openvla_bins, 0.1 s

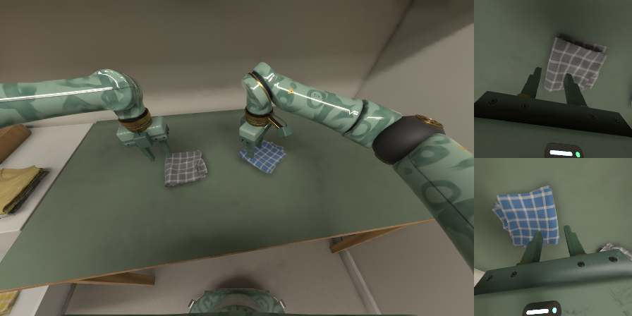R 57 -28 508, 2 61 79, -57 66 -49, 41. L -242 -9 498, 6 64 76, 97 -23 11, 42. Base. Head 0 50. Camera 1252, 0 -64 -77

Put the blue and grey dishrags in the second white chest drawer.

131 132 133 128 129 129 95 130 133 131 128 128 128 98 128 128 128 128 128
